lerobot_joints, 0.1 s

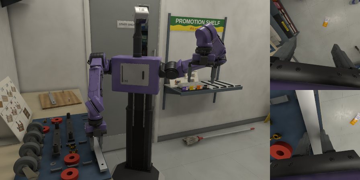R joints 112 -14 10 58 12 -63 4, 611 -73 33, 0 0 -100, -55 83 0, 30. L joints 151 68 55 98 58 142 151, 437 392 357, 0 0 -100, 0 100 0, 94. Torso joints 780. Base. Camera 1354 279 550, -94 -21 -27, -22 97 2
{"right_j1.pos": 112.2, "right_j2.pos": -14.4, "right_j3.pos": 10.1, "right_j4.pos": 57.6, "right_j5.pos": 12.1, "right_j6.pos": -63.4, "right_j7.pos": 3.6, "right_grip.pos": 32, "left_j1.pos": 151.5, "left_j2.pos": 68.3, "left_j3.pos": 54.5, "left_j4.pos": 97.5, "left_j5.pos": 57.8, "left_j6.pos": 142.1, "left_j7.pos": 151.0, "left_grip.pos": 100, "t1.pos": 779.7, "forward.pos": 0.0, "left.pos": 0.0, "turn_left.pos": 0.0}

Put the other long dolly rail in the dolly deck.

{"right_j1.pos": 114.9, "right_j2.pos": -14.2, "right_j3.pos": 10.7, "right_j4.pos": 59.3, "right_j5.pos": 12.7, "right_j6.pos": -64.4, "right_j7.pos": 4.3, "right_grip.pos": 21, "left_j1.pos": 151.6, "left_j2.pos": 68.4, "left_j3.pos": 54.5, "left_j4.pos": 97.7, "left_j5.pos": 57.7, "left_j6.pos": 142.3, "left_j7.pos": 151.0, "left_grip.pos": 100, "t1.pos": 779.8, "forward.pos": 0.0, "left.pos": 0.0, "turn_left.pos": 0.0}
